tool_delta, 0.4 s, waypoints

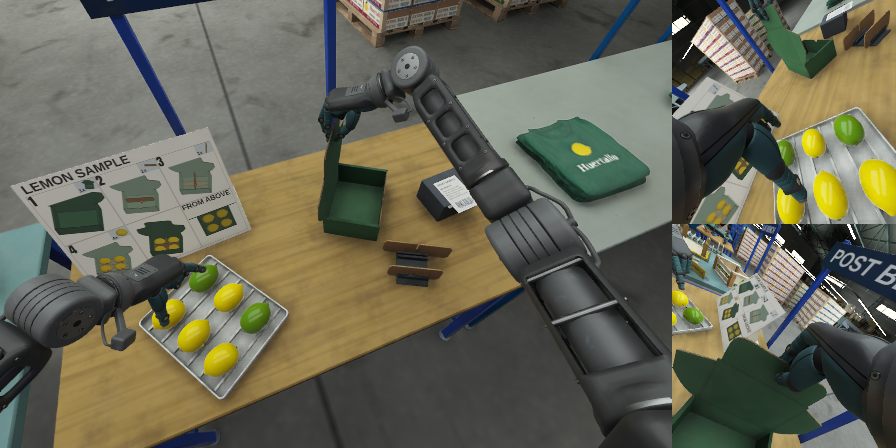R -7 465 555, -27 96 6, -94 -27 21, 0, tips 15 39 124, 24 52 126, 6 53 125, -10 41 62. L -302 572 213, 0 100 2, -39 1 -92, 72, tips 15 12 123, 15 -105 124, 6 -44 75, -10 -40 66. Camera 728, 0 83 55, 100 0 0

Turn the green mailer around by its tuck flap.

R500509468500500500500t502514495i498492497m499494497r500501496 L500500500500500500501t500500500i500500501m500500500r500500500
